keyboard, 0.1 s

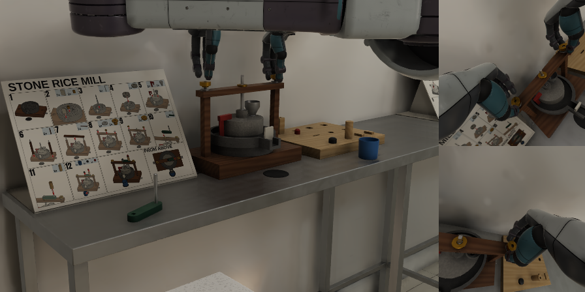R 160 178 1543, 1 100 1, -28 -1 96, 26, tips 21 33 153, 34 79 155, 9 80 155. L -35 152 1385, 0 100 0, 29 0 -96, 31, tips 21 -32 153, 33 -83 155, 9 -83 154. Base. Camera 419, 0 25 97, 100 0 0

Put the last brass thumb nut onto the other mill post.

R> d1 q9 z5 L> f2 q10 x1
